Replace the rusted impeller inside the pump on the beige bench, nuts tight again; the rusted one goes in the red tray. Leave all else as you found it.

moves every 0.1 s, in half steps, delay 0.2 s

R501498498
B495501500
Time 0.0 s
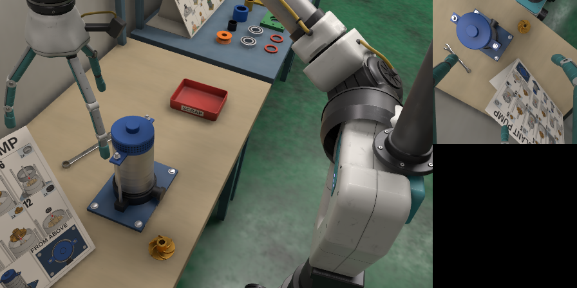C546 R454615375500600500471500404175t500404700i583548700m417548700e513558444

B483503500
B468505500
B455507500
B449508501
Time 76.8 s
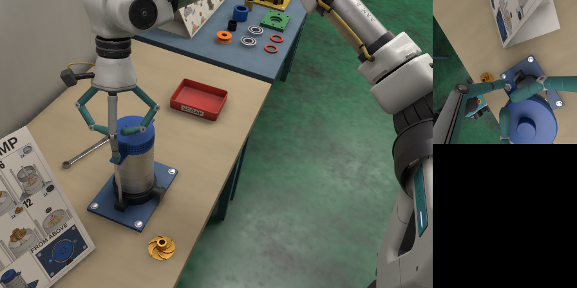C546 R469647384504595469488531594011t500496701i513508646m486508646e549566445

R514492505502454500500t500512495e482506484
R522484499500482500500t500512495
R516480480500532502500
R501480463500578500500t500499501
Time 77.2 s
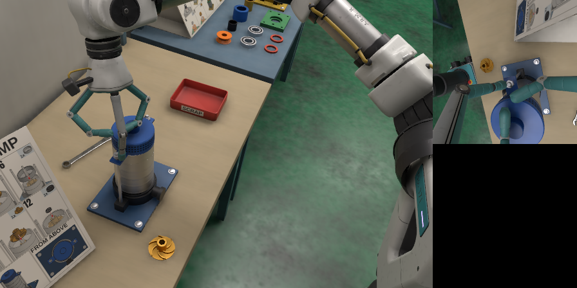C546 R472647385515595473456531584011t500504698i513508646m486508646e545569443

R479486464500608500500t500493503e530458505
R460492481500622500500t500492503e529454499
R465502510500626500500t500494502e540450505
R481508531498622500500e549446509
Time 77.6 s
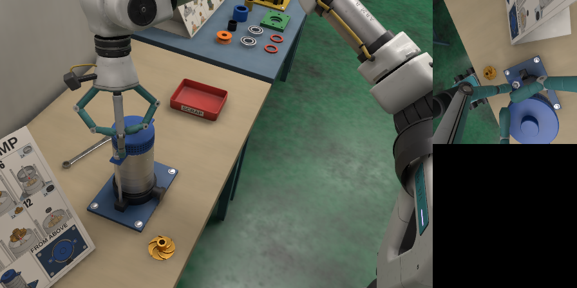C546 R471644381505595470486531594012t500506698i513508646m486508646e549565444

R495508532499588502500e542462511
R500504518499550502500
hold
R500498500500506500500
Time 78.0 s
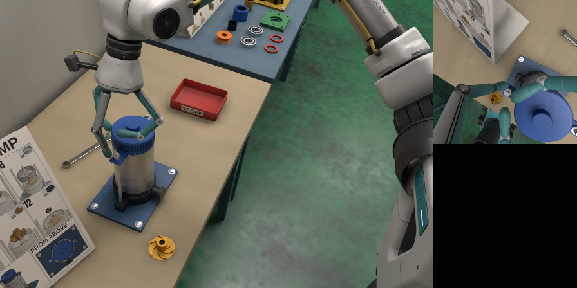C546 R465645385485595473547531583008t500500699i513508646m486508646e556556445

hold
hold
R501472498
R502448500500494500500
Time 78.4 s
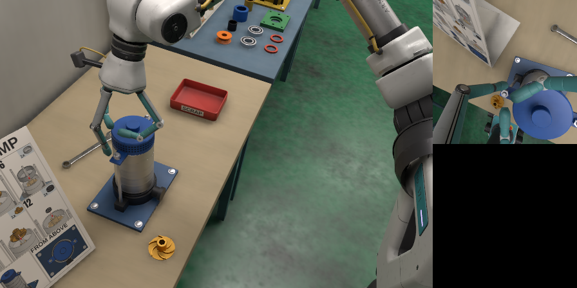C546 R465645386482595474554531578008t500500699i513508646m486508646e557555445

R505426505500476500500
R509422512500454500500
R514442523502424500500e486528510
R518466531502400500500e473542506
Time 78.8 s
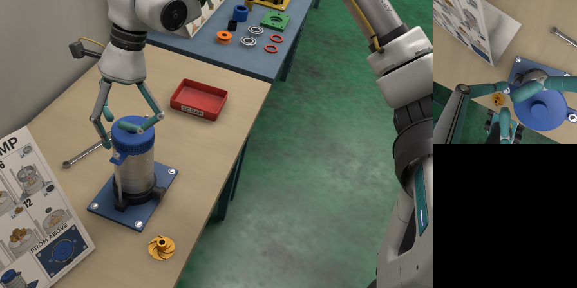C546 R465637386484595473548531582008t500500699i513508646m486508646e559554446

R523486536500384500500e462552503
R523494536500378498500e455552492
R525498535500376498500e451546483
R526498533500374498500e446540474
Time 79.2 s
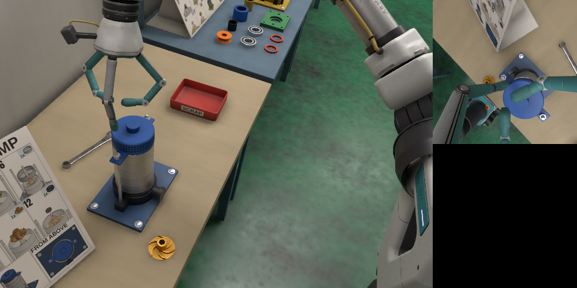C546 R469632392500595469498531595008t500500699i513508646m486508646e554561447

R526498533500374500500e450534473
R526498533500374500500e457530473
R526498533500374500500e465522475
R530498530502374500500e476506477
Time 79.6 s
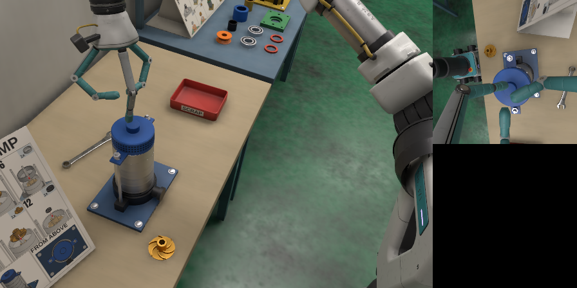C546 R474632398520595477436531570008t500500699i513508646m486508646e547567443

R530496530502374500500e490480476
R532496529502374500500e499466480
R532496529501376498500e513456485
R534500529501382498500e521470503
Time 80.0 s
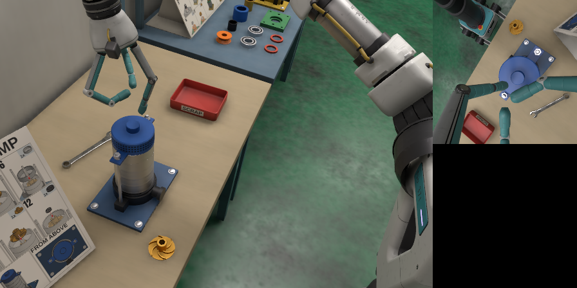C546 R479632405530595496405530511008t500500699i513508646m486508646e545565439

R528512524500404498500e520490516
R521526518500428500500
R511546510500458500500
R503558503
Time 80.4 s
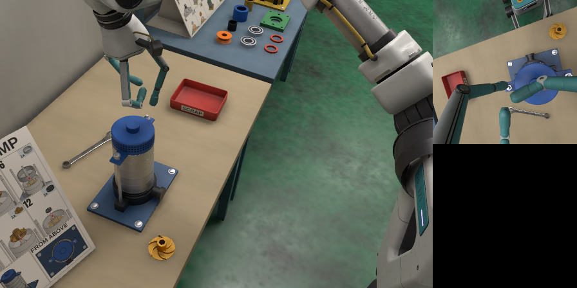C546 R484632411527595514415531458008t500500699i513508646m486508646e547561440

R498560500
R496554499500498500500
R498536499
R500518498
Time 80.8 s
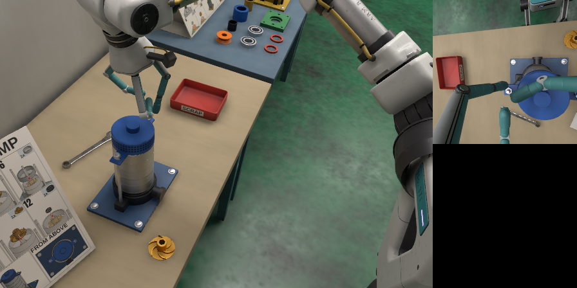C546 R484642413525595519424531443008t500500699i513508646m486508646e547566443

hold
hold
hold
R500502498
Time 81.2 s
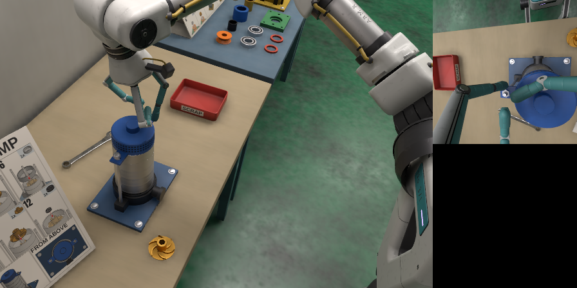C546 R484646413525595518424531443008t500500699i513508646m486508646e547567443

R498506499
R490506502
R484504504500496500500e490506492
R486500503500478500500e494500493
R493498504500460500500
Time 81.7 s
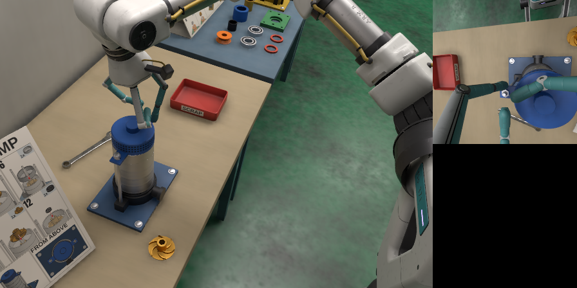C546 R483647414525595518424531443008t500500700i513508646m486508646e546568443

R497498503500444502500t500504499
R499496502500438502500
R498496500500434502500t500507498
R498498499500434500500
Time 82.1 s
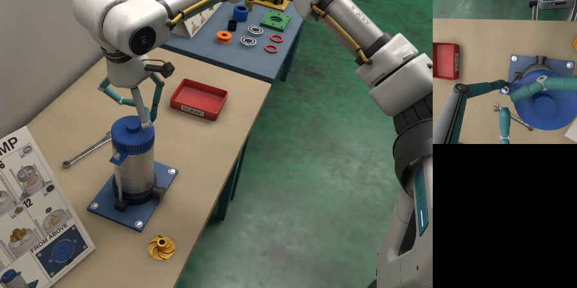C546 R482647415520595523439531427011t500496701i513508646m486508646e547568444

R495498497500434500500t500508497e514502515
R495498495500434500500t500509497
R494496493500434502500t500509496
R496496491500434502500t500510496
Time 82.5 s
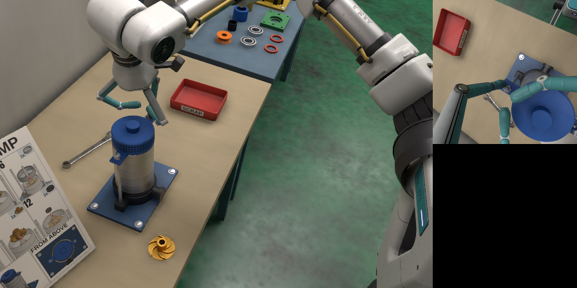C546 R481648416512595528465531412011t500496701i513508646m486508646e548569446

R498496490500434502500t500511496
R499496488500438500500t500511496
R488490493500454500500e514506515
R480484501500480500500t500511495e502498501
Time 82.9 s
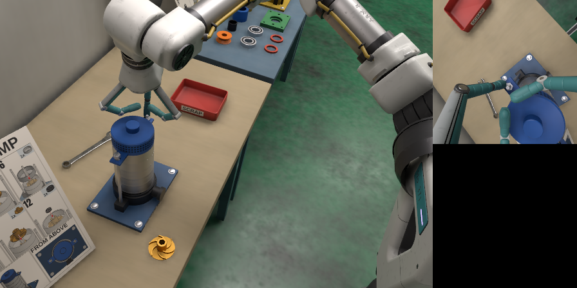C546 R479647416499595531504531405010t500497701i513508646m486508646e552570450

R490480517500530500500t500511495e496492493
R511480528500578500500e496490491
R534486521500610500500t500495502e493492489
R545492500500624500500t500492504e490490486
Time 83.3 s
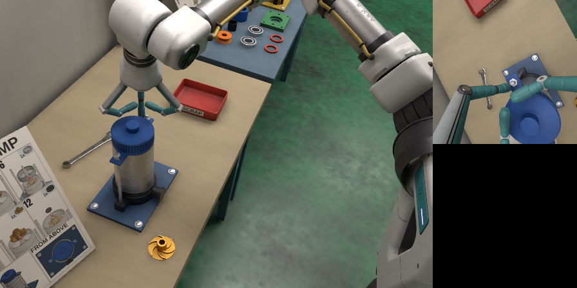C546 R477646417496595531512531406013t500508696i513508646m486508646e552569450

R533502474500628500500t500492504e477490473
R511508458502624500500
R496514464502590500500
R491512478
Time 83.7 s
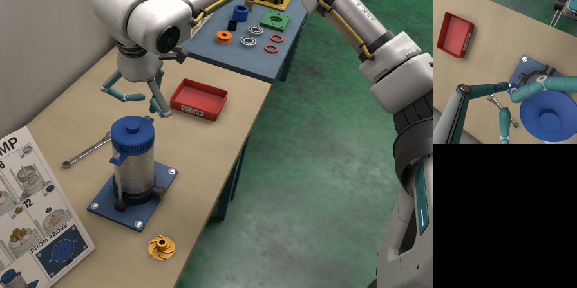C546 R484645418515595526452530418009t500501699i513508646m486508646e551567447

R490508494
R486502501500502500500
R488500503500480500500
R493498504500460500500
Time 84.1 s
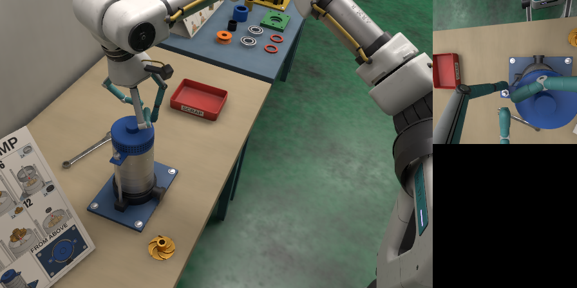C546 R483647413525595519425531442008t500500700i513508646m486508646e546567443

R497498505500444502500e509504512
R497498505500438502500t500505498
R497498503500434502500
R496498499500432500500t500507497
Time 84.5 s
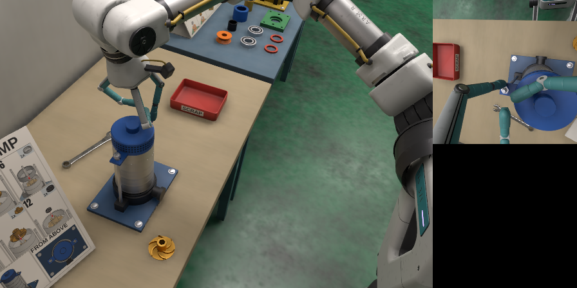C546 R482647414522595523435531431011t500496701i513508646m486508646e546568443

R495498497500432500500e517504519
R495496495500434500500t500508497
R496496493500434500500t500509497
R498496490500432500500t500509496
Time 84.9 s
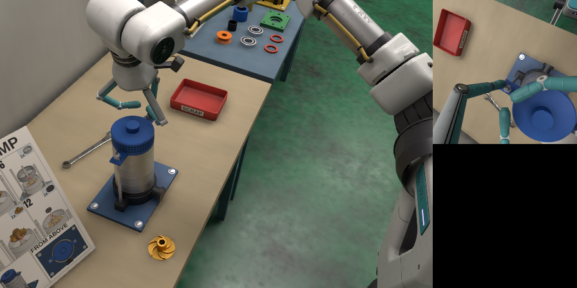C546 R481648416512595529465531412011t500496701i513508646m486508646e548569446

R497496488499432502500t500510496e524506525
R497496488499436502500t500510496e527506527
R488490493500454500500t500511496
R480484501500480500500t500511496
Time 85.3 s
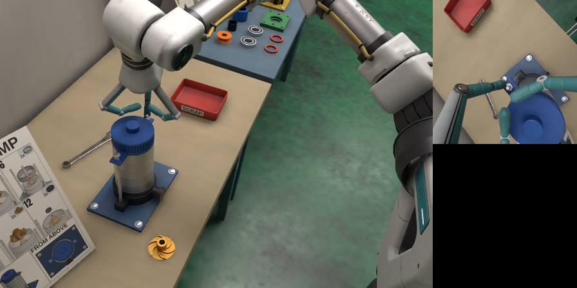C546 R479648416499595531503531405010t500497700i513508646m486508646e552569450

R489480515500530500500t500511496
R511480528500576500500e494494491
R534484521500608500500t500496502e493488487
R546492502500624500500t500492503e490486484
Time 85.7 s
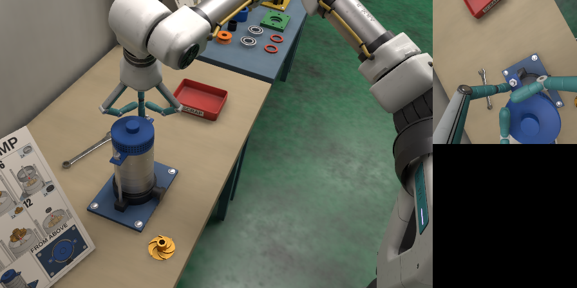C546 R477646417496595531512531406013t500507697i513508646m486508646e552569450

R533500474500628500500e475490471
R511508458502624500500t500496501e463500464
R497508462502588500500e468502469
R496504476502550500500
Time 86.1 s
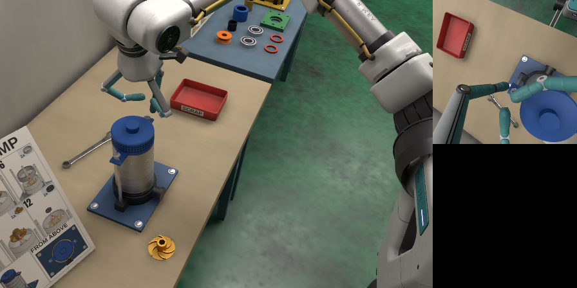C546 R484645418515595526452530418009t500502699i513508646m486508646e551567447

hold
hold
hold
hold
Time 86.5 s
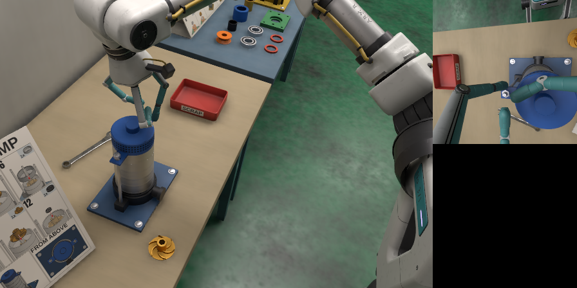C546 R484646413525595519424531442008t500500699i513508646m486508646e547566443

R500504498
R496508499
R490508502
R484502504500496500500
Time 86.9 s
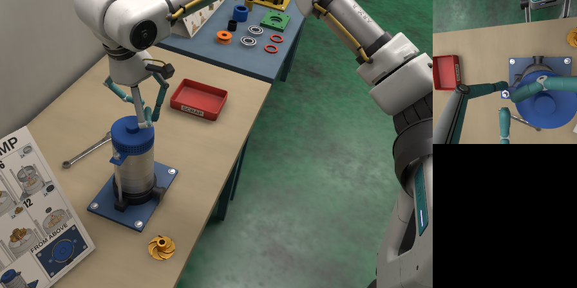C546 R484646413525595519424531443008t500500699i513508646m486508646e547566443

R486498503500478500500
R493496504500460500500t500501500
R497498503500444502500
R499498502500438502500t500505499e511502514
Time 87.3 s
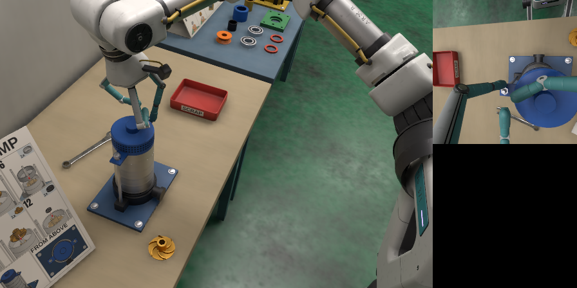C546 R482647414523595521430531436011t500496701i513508646m486508646e545568442

R498496500500434502500t500507498
R498496500500434500500
R495496497500434500500t500508497
R495496495500434500500t500509497e517504519
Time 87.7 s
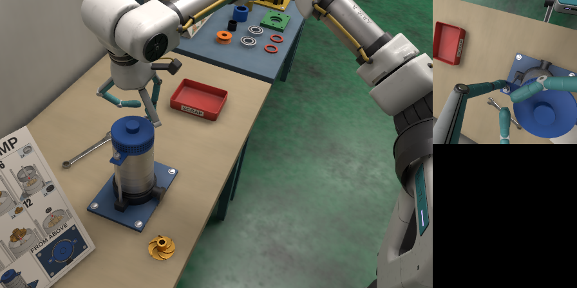C546 R481647415516595527453531417011t500496701i513508646m486508646e547568444

R496496493500434502500t500509496
R496496491500434502500t500510496
R497496488500434500500t500510496
R497496488500436500500t500511496
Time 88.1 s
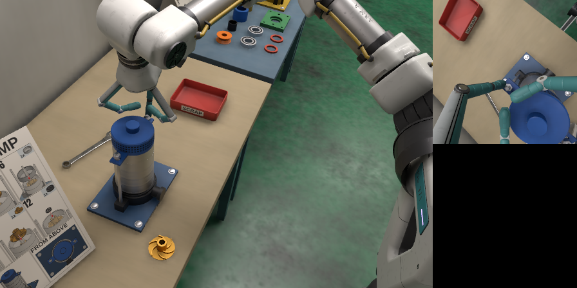C546 R480647416505595531486531406010t500497701i513508646m486508646e550569447

R488490493498454500500e516502515
R480484501498480500500t500511496
R490480517500530500500t500510496
R511480528500576500500
